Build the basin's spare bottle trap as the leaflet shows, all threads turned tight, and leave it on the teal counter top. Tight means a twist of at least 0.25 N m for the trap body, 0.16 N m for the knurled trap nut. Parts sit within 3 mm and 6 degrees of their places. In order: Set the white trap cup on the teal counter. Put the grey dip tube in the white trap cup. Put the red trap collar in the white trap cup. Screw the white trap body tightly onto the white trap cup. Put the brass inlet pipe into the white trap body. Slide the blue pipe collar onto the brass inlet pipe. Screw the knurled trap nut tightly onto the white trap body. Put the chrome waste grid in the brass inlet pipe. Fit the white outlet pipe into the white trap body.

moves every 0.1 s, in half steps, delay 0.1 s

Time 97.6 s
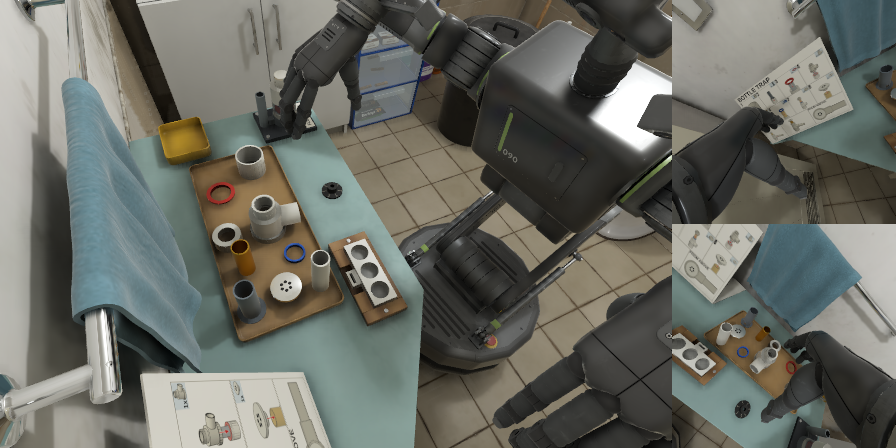C555 R498596365500600500418500443096t515488623i522605624m504606625r487578620l473589608e499576451 L547579265500600500582500557096t515512623i521394624m504394625r487393622l472396602e632570255

Rr502476453l504462454
Rr501495474l501490464
Rl500500488
Rl501500498
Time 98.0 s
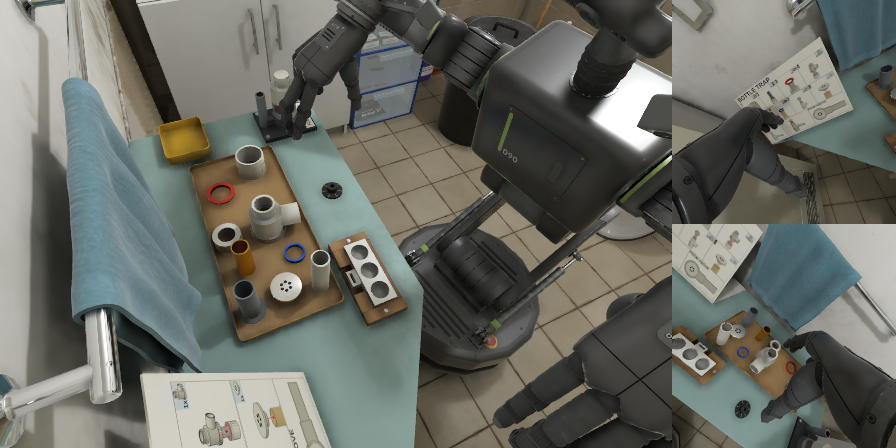C555 R498596365500600500418500443096t515488623i523606624m506606625r490540568l478538563e499576451 L547579265500600500582500557096t515512623i521394624m504394625r487393622l472396602e632570255

R504498501l501500498
R506502499499500496500l501500498
R513506494496500489500
R520512489494500483500l500501499
R527516484492500474500e500502500
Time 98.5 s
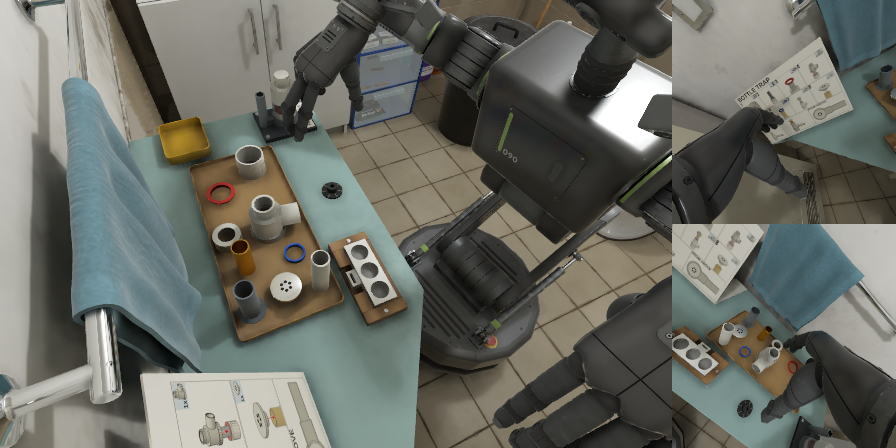C555 R499597365503600499418502443096t515488623i523606624m506606625r490540567l479538561e499576451 L547579265500600500582500557096t515512623i521394624m504394625r487393622l472396602e632570255

R535520481489502466500e501502504
R544520478486504459500e499508504
R552520473485506451500e497510504
R559518470484508443500e498510502
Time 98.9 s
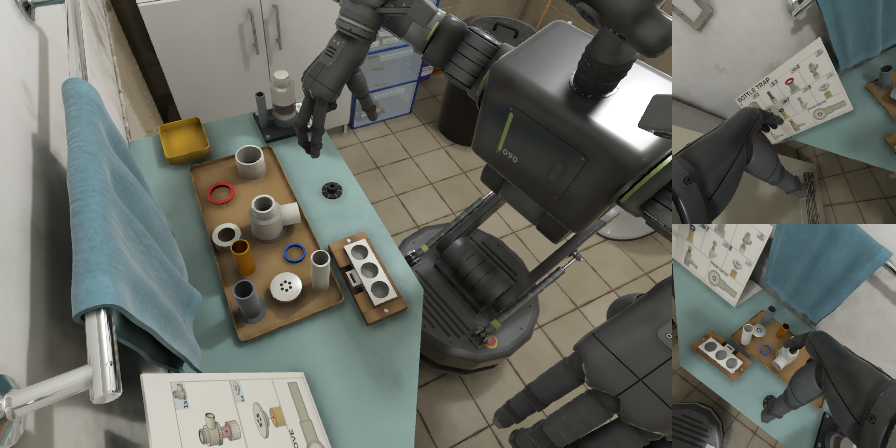C555 R506600361523597492419515443096t515488623i523606624m506606625r490540567l479539560e499577451 L547579265500600500582500557096t515512623i521394624m504394625r487393622l472396602e632570255

R564510467483512435500e498510502
R568498466483518427500e497514506
R568484464482522420500e499512506
R565470459481528412500e499514506
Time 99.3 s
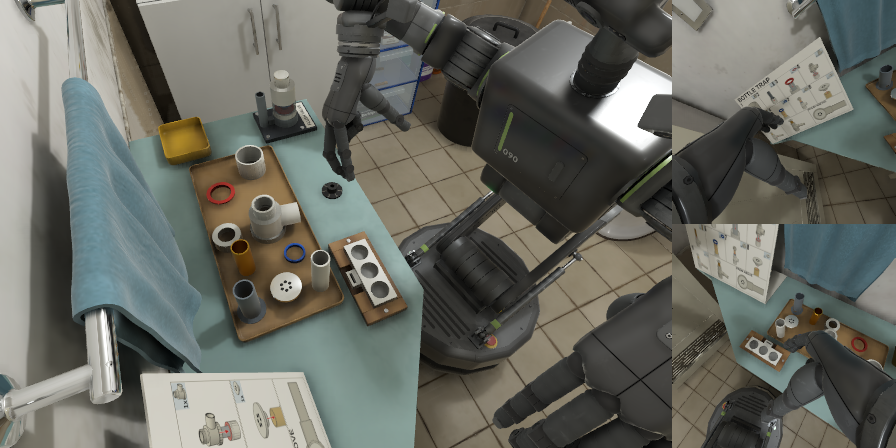C555 R519602354559578480427542446096t515488623i523606624m506606625r490540567l479539560e498579452 L547579265500600500582500557096t515512623i521394624m504394625r487393622l472396602e632570255

R557452458484532407500e499514508
R545436456484536401500e499514506
R529420458487540395500e501512508
R506412456490544389500e502512512
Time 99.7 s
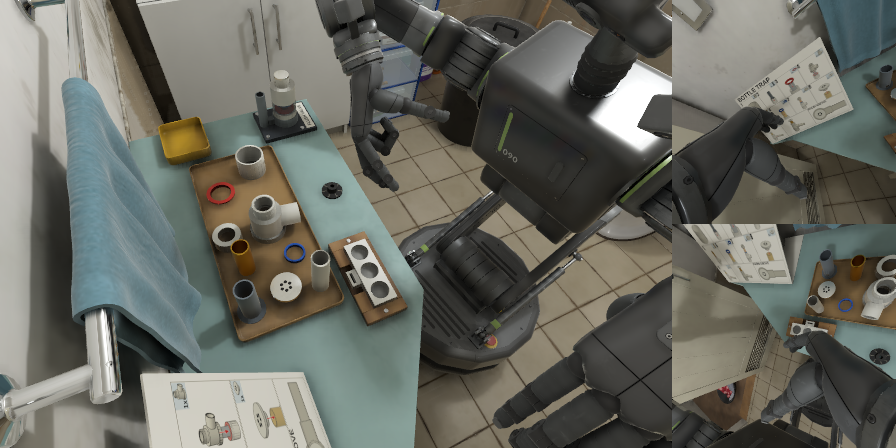C555 R531592345586529458452574452096t515488623i523606624m506606625r490540567l479539560e498581453 L547579265500600500582500557096t515512623i521394624m504394625r487393622l472396602e632570255

R480408459493546386500e504508513
R451414460497550382500e502514512
R423422462500552377500e502514512
R399440469505552373500e504510513
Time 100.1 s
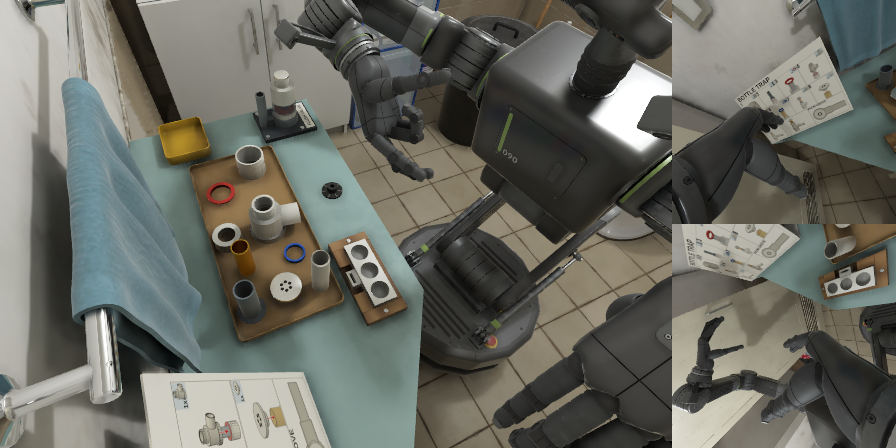C555 R528573335566466433502590456096t515488623i523606624m506606625r490540567l479539560e499583456 L547579265500600500582500557096t515512623i521394624m504394625r487393622l472396602e632570255

R382462478507552372500e504508511
R368484488509554372500e506510517
R358502501509556372500e506508513
R349522520507560372500
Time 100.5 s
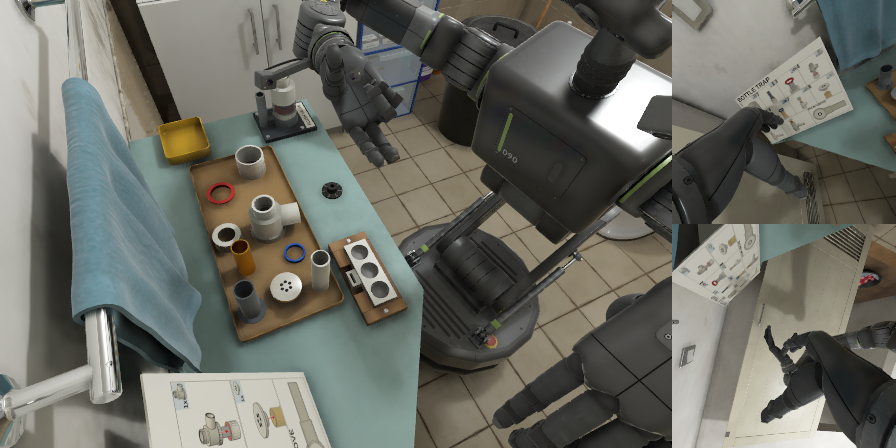C555 R503564329496441419555566449096t515488623i523606624m506606625r490540567l479539560e499585458 L547579265500600500582500557096t515512623i521394624m504394625r487393622l472396602e632570255

R342538541505564371500
R341552565501568371500
R348562586497570374500
R367574604492572379500
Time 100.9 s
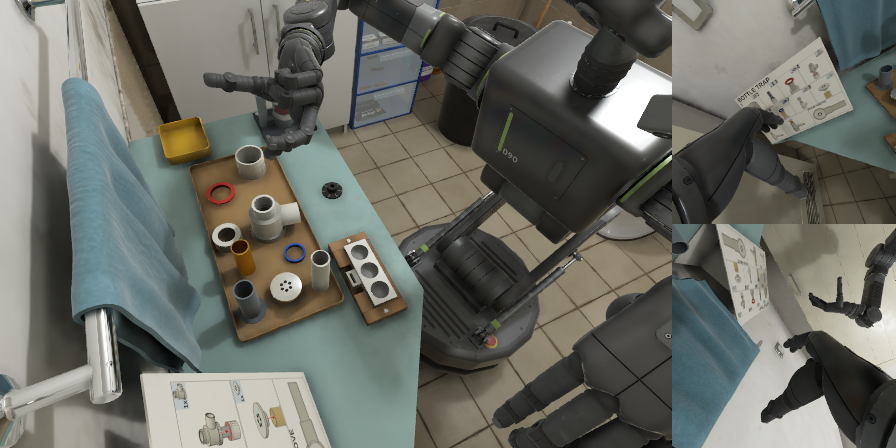C555 R470572336427480435564513424096t515488623i523606624m506606625r490540567l479539560e502585462 L547579265500600500582500557096t515512623i521394624m504394625r487393622l472396602e632570255

R394580612489570387500
R423584612488568391500
R449582610487564399500e517506525
R475580601488560405500e515502520
